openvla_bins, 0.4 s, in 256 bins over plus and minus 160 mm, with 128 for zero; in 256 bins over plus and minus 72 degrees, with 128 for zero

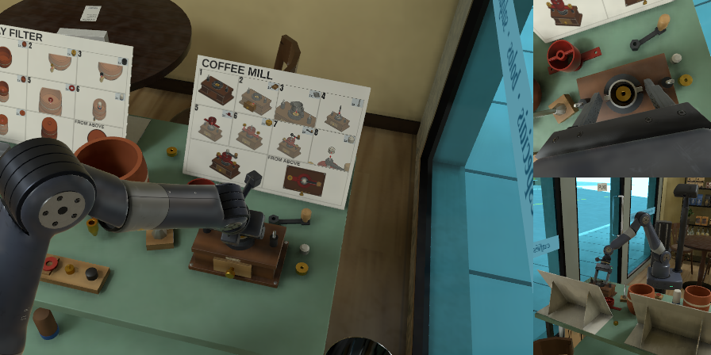R -56 110 1150, 7 27 96, 98 18 -12, 78. Base. Camera 995, 4 -70 -71

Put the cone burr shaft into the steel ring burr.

121 114 114 128 127 128 168 128 128 128
